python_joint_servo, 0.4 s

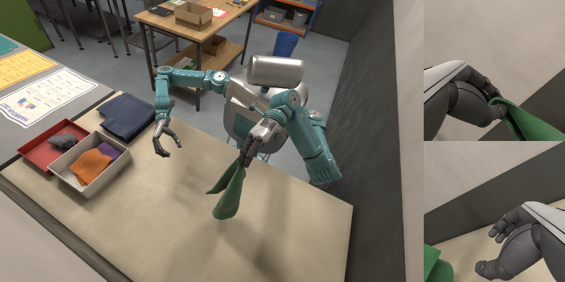R joints 86 73 -64 119 81 -25 85, 580 -184 1011, 16 92 -34, 98 -18 0, 44, tips 15 17 124, 21 76 126, 4 76 125. L joints 116 22 -48 107 32 -103 52, 604 110 1222, 65 0 -76, -76 0 -65, 0, tips 18 -42 123, 21 -57 125, 4 -52 123. Torso joints 155. Base. Camera 917 165 1684, -55 -28 -79, -54 84 7
right.servo_j([1.502, 1.283, -1.119, 2.080, 1.418, -0.430, 1.484])
right.gripper.move(0.044)
right.move_thumb(0.015, 0.017, 0.124)
right.move_index(0.021, 0.076, 0.126)
right.move_middle(0.004, 0.076, 0.125)
left.servo_j([2.020, 0.391, -0.842, 1.860, 0.564, -1.802, 0.914])
left.gripper.move(0.000)
left.move_thumb(0.018, -0.042, 0.123)
left.move_index(0.021, -0.057, 0.125)
left.move_middle(0.004, -0.052, 0.123)
torso.move(0.155)
base.move(0.000, 0.000, 0.000)

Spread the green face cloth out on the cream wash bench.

right.servo_j([1.510, 1.174, -1.109, 1.951, 1.665, -0.463, 1.183])
right.gripper.move(0.046)
right.move_thumb(0.015, 0.016, 0.124)
right.move_index(0.021, 0.077, 0.126)
right.move_middle(0.004, 0.077, 0.125)
left.move_thumb(0.018, -0.058, 0.116)
left.move_index(0.020, -0.045, 0.120)
left.move_middle(0.004, -0.052, 0.122)
